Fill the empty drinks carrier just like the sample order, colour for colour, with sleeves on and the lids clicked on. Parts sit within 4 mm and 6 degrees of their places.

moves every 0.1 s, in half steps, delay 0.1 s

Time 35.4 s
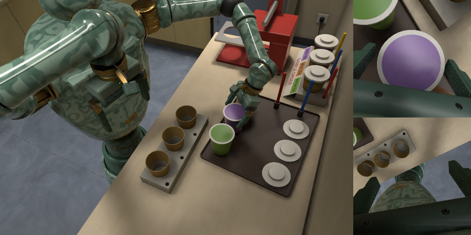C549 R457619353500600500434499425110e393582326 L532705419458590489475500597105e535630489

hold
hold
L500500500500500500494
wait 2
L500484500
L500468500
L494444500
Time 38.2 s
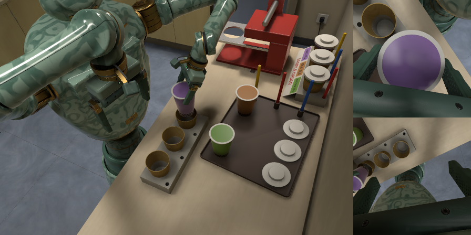C549 R457619353500600500434499425110e393582326 L485681426459591490475500597091e532622499

L498566501
L499570502
L499566502
L498558501
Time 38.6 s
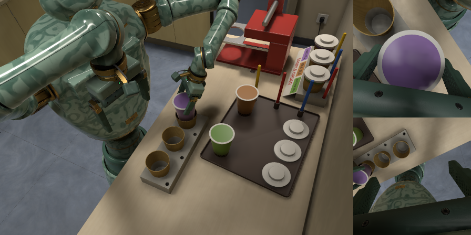C549 R457619353500600500434499425110e393582326 L485696426459591490475500597091e533628496

L498548501e503518490
L499536502e502510492
L499524502
L499510502
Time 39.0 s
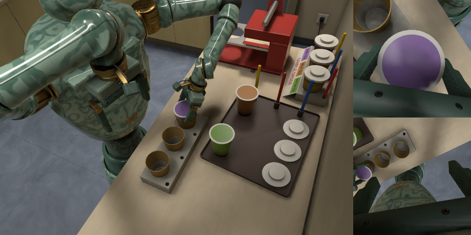C549 R457619353500600500434499425110e393582326 L485705426459591490475500597091e534632494

hold
hold
L498500499500500500513
hold
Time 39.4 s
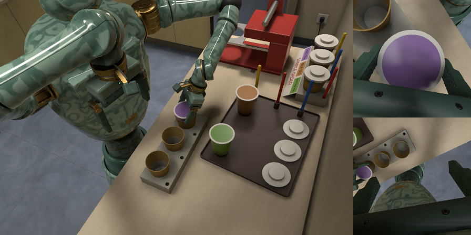C549 R457619353500600500434499425110e393582326 L484706426459591490475500597103e534632494

hold
hold
L499496502
L502480501501498498500
L506464502501492496500
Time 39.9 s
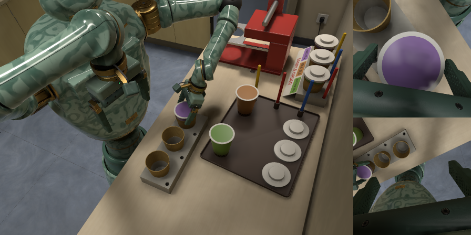C549 R457619353500600500434499425110e393582326 L484705426459591490475500597104e534631494

L521452506504484493500
L543448510507476489500
L570462517509472488500
L591482524509470488506
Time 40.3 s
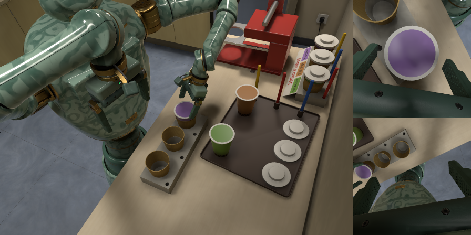C549 R457619353500600500434500425110e393582326 L491695428467593488462498592104e532626502

L600496527508472488500
L602504528508472488500
L604504528509472488500
L606504529509472488500
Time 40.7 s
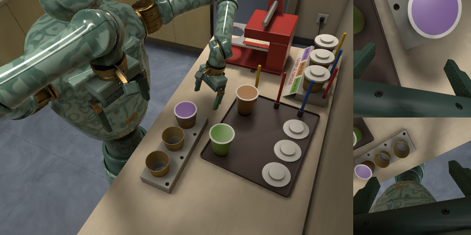C549 R457619353500600500434500425110e393582326 L512694434477596487442497582110e528626512

L606504529508474488500
L604506530508474488500e495492511
L600504529510474486500
L595504526508476488500
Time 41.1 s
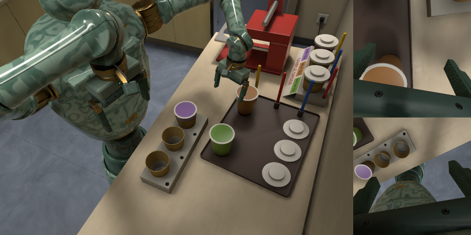C549 R457619353500600500434499425110e393582326 L534695440487599489427498568110e526625514

L573502520507482489500
L548502515504486493500
L525500507
hold
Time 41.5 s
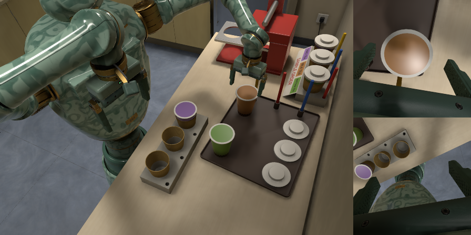C549 R457619353500600500434499425110e393582326 L548695444493599491419500558110e526625514

hold
hold
hold
L500516500
L502532501
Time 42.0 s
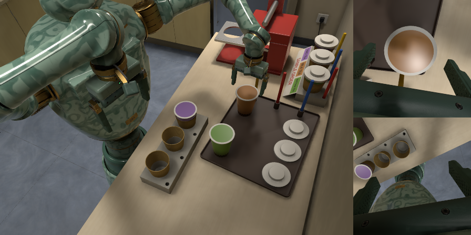C549 R457619353500600500434499425110e393582326 L549696444494599491419500558110e527625514

L501542502
L499542502
L498532499
L498516499
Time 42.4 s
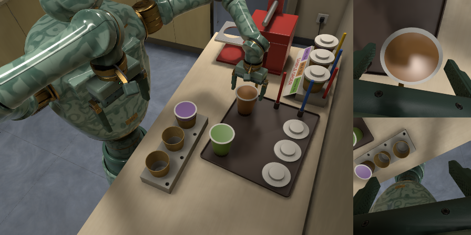C549 R457619353500600500434499425110e393582326 L549705444494599492419500558110e528627512

L499506502
hold
hold
L498498499500500500477
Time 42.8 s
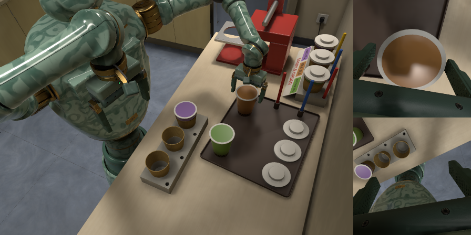C549 R457619353500600500434499425110e393582326 L549706444494599492419500558110e528628512

hold
hold
L500500500
hold
L500500500501500498493
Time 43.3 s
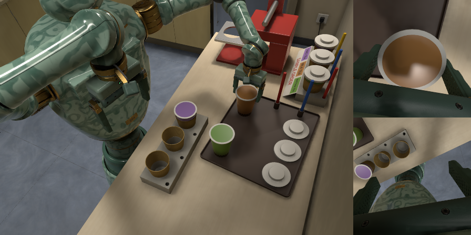C549 R457619353500600500434499425110e393582326 L549706444494599492419500558091e528628512

L500500500500500500504
L500500500500500500500
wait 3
L500484500500498500500
L500468500500496500500
L497442497501492498500
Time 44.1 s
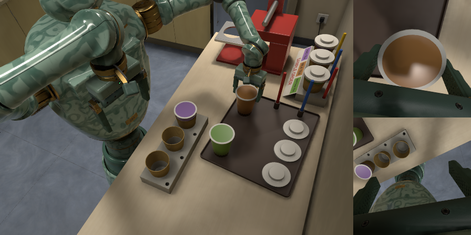C549 R457619353500600500434499425110e393582326 L549705444494599492418500558091e528627512

L489422493501486498500
L477410486500478500500
L463408477500474500500
L443422466500474500500
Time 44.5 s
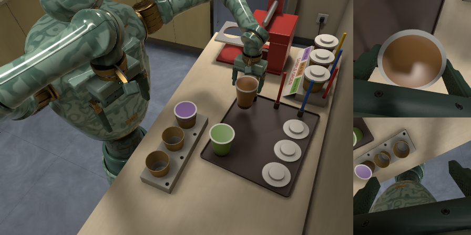C549 R457619353500600500434499425110e393582326 L547691443495600492413500549091e526624514

L427436457498474499500e509476482
L416454452498476499500e510474472
L410466449500478500500
L408476448499478502500
